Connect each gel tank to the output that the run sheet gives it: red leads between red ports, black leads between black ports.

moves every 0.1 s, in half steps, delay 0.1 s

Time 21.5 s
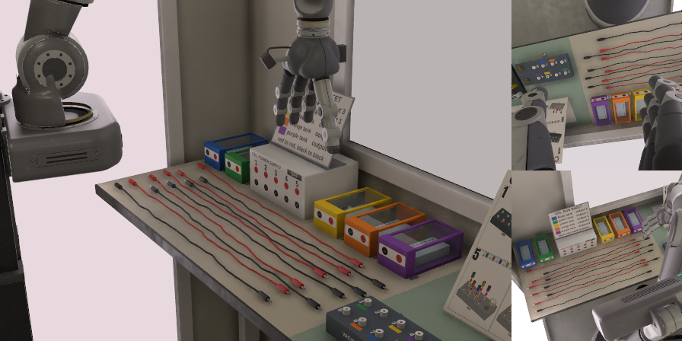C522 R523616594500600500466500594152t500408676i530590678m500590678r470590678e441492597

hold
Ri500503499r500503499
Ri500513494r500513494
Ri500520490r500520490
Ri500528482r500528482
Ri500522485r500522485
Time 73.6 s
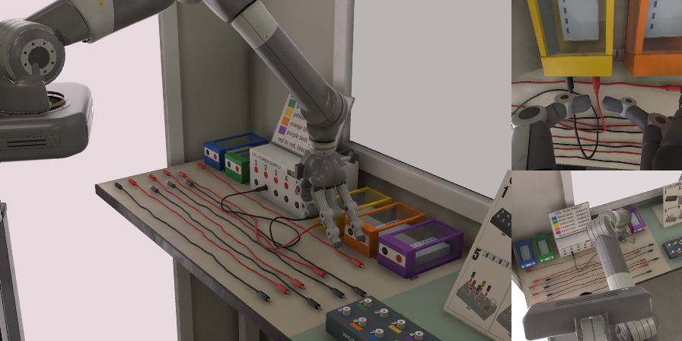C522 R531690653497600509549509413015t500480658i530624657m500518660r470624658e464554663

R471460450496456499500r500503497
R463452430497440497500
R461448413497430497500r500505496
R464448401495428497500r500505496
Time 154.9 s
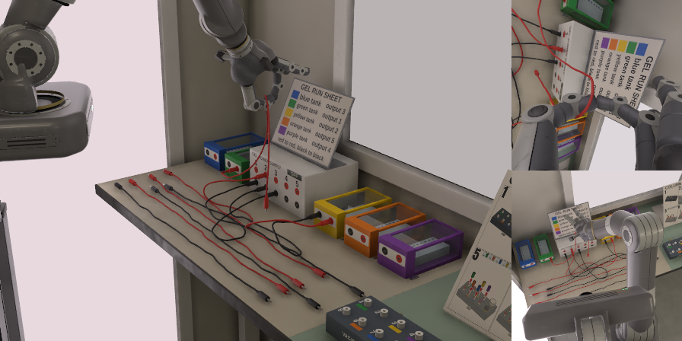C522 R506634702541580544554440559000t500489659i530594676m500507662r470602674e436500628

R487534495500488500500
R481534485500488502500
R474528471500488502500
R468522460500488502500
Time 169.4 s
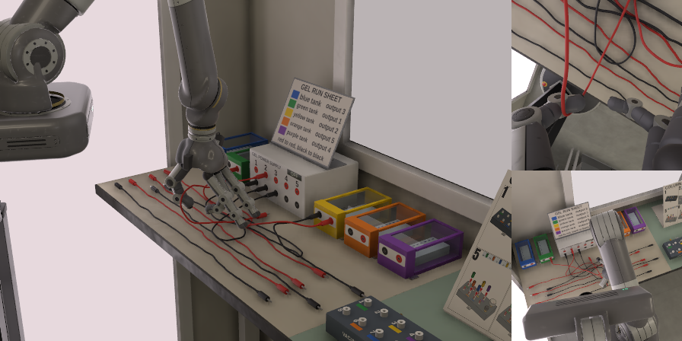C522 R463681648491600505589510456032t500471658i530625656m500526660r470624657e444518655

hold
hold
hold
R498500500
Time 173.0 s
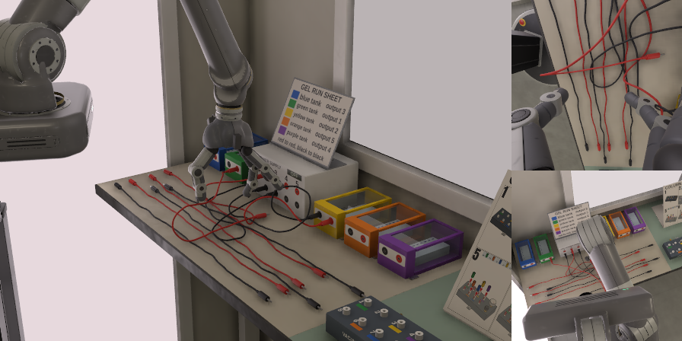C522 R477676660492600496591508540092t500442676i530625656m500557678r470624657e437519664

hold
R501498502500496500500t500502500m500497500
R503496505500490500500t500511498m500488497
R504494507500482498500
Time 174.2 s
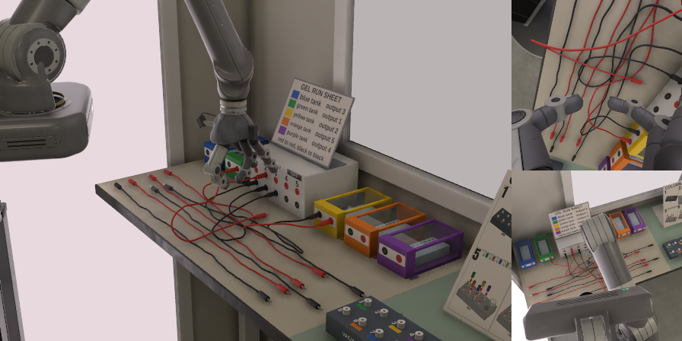C522 R482674666497600496554505584033t500468656i530625656m500524660r470624657e439518661

R517506525502456499500t500505502m500495500
R519508523504456499500t500509501
R519510523504456499500t500503500i500499501m500496499r500500501
R517512525502456499500t500509496i500494505m500485492r500496504e517514498
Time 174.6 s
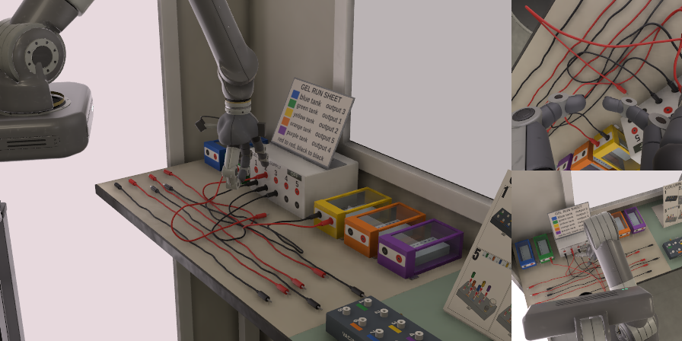C522 R486676671499600498522503597022t500473658i530625656m500518660r470624657e442519659

R517512525502456499500t500504500i500500501m500500501r500501500e516514500
R515512522504456501500m500503502e522514493
R516514520504456501500t500503502
R515514516504456501500
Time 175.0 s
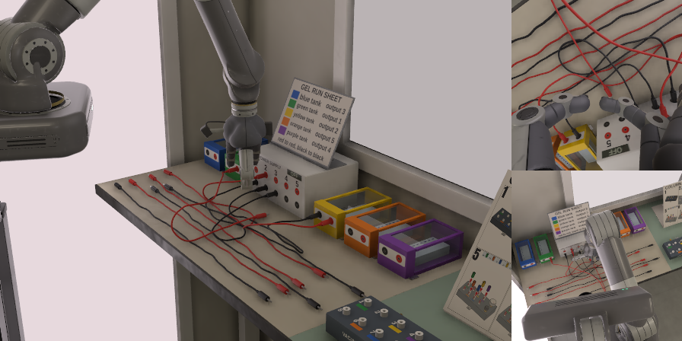C522 R490679676500600499488501599015t500478658i530624658m500516660r470624658e446522658

R511512515504456501500t500502500
R509512514504456501500
R507514512504458501500
R510512511504458501500
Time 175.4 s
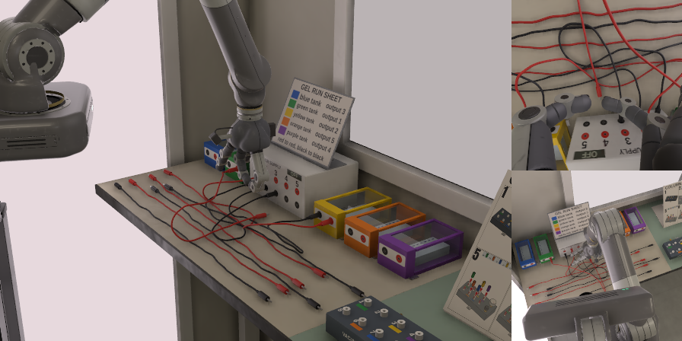C522 R492682680499600502455498589014t500480658i530624657m500517660r470624658e452525655

R508510508502458500500
R505508505502464500500
R503508505502472500500
R503506503502482500500
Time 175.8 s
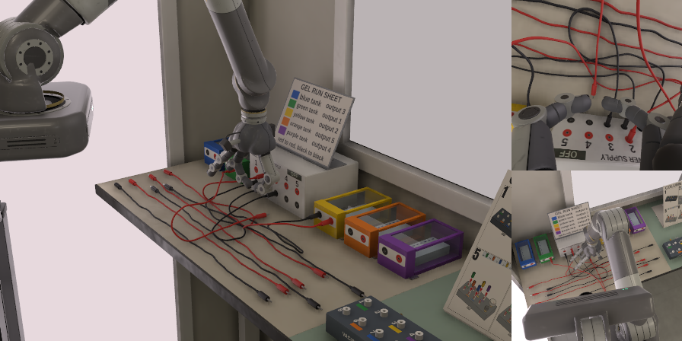C522 R494684682498600503431496572014t500480658i530624657m500517660r470624658e456528652

R501506502502488500500
R501502502500494500500
R500500500
hold
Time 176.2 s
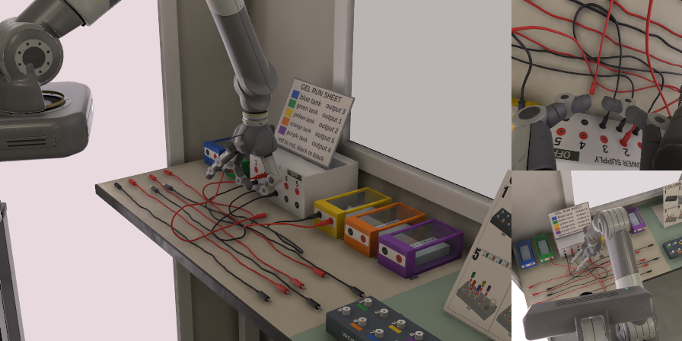C522 R494685682497600503425496566014t500480658i530624657m500517660r470624658e458530651

hold
R511516507500496500500
R519532515500490500500
R521544515500490500500
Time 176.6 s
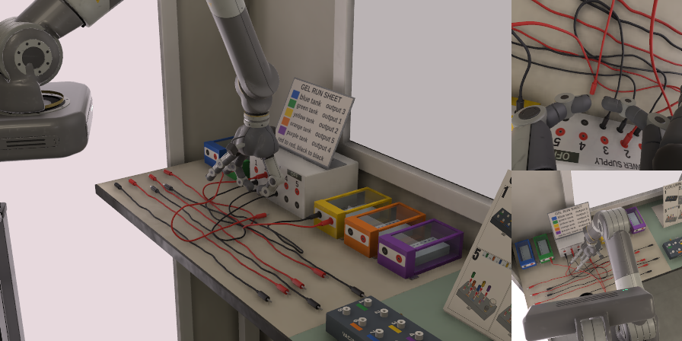C522 R495687683497600503424496564014t500480658i530624657m500517660r470624658e459531651

R518546510500492500500
R509542506500494500500
R503538503
R502536500
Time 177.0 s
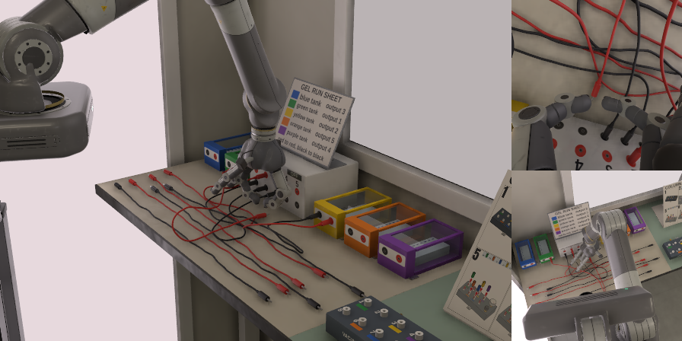C522 R499697685496600502420496560014t500480658i530624657m500517660r470624658e464541654

R500534498
R495528495r500502498
R491522494
R486512490
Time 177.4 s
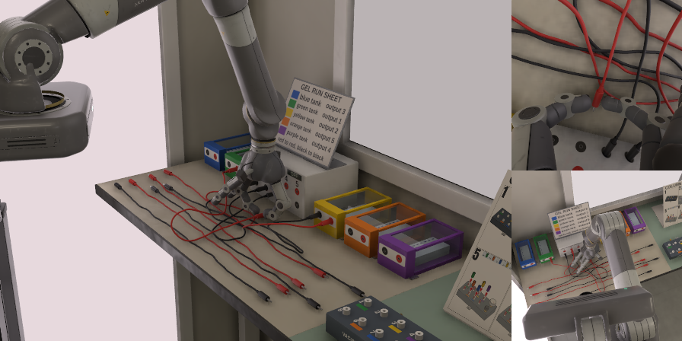C522 R498704685496600502420496560014t500480658i530624657m500517660r470624658e466546655

R482504488r500502497
R481502485
R483502486
R488502491m500502501r500502498
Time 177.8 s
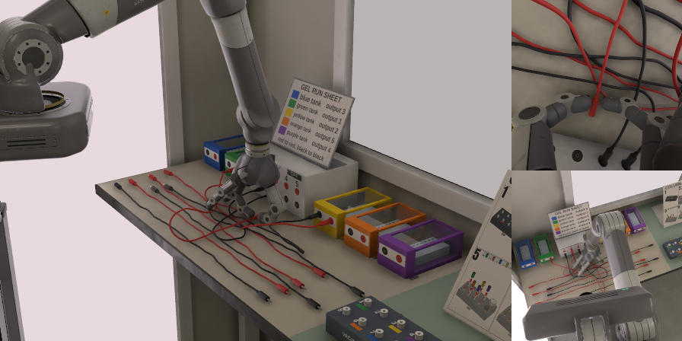C522 R495705683497600503420496560013t500480658i530624657m500516659r470622659e466546654

R495502495
hold
Rm500503502
hold
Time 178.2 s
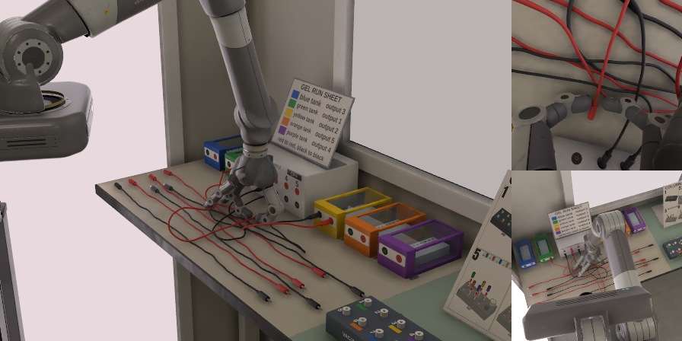C522 R494705682497600503420496560014t500480658i530624657m500517659r470621660e466545654

hold
hold
R498502500
Rm500503503
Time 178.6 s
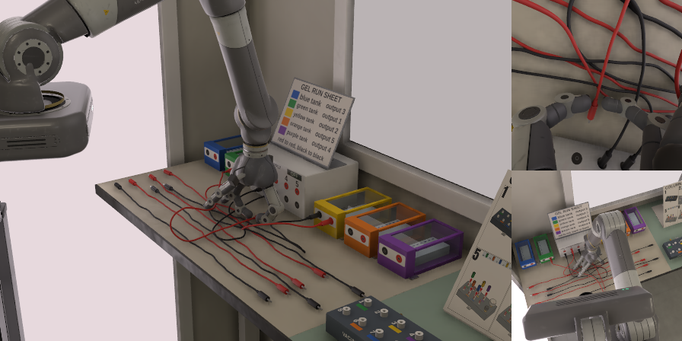C522 R494705682497600502420496560014t500480658i530624657m500517659r470621660e466545654

hold
Rt500505500m500497501
Rm500496501
Rt500505500m500495500
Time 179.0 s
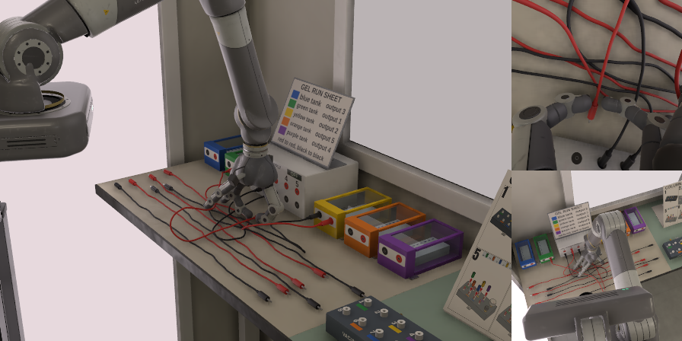C522 R494705682497600503420496560011t500482658i530624657m500516660r470621660e466545654

Rt500504500m500495500
Rt500504500m500495500
Rt500504500
Rt500500499m500498499
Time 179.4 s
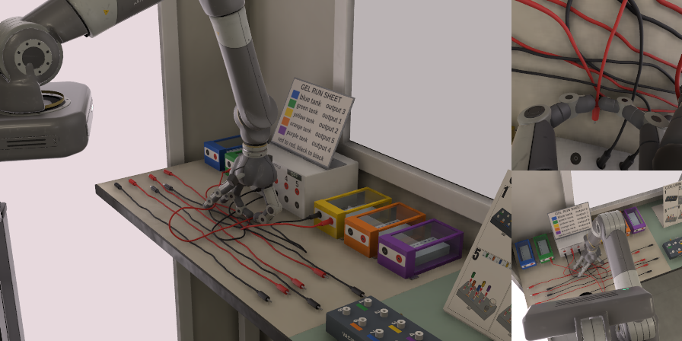C522 R493705682497600503420496560003t500486658i530624657m500512660r470621660e466545654

Rt500503498i500495504m500494498r500501499
Rt500505496i500493506m500490495r500496503
Ri500492506r500493506
R502496499i500492506r500493506e495496503
